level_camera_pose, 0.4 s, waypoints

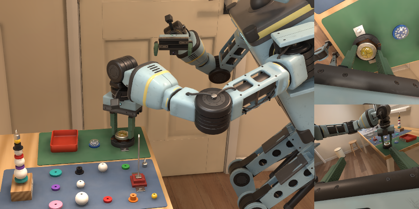R 71 574 1702, -8 7 -99, -100 6 8, 110. L -87 722 1357, 0 100 -1, -91 1 41, 46. Camera 758, 1 42 91, 100 -3 0
R518644675492507401400506508110 L478681589500600499409501541046

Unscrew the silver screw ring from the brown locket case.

R518643675 L478681590501600499408500460036
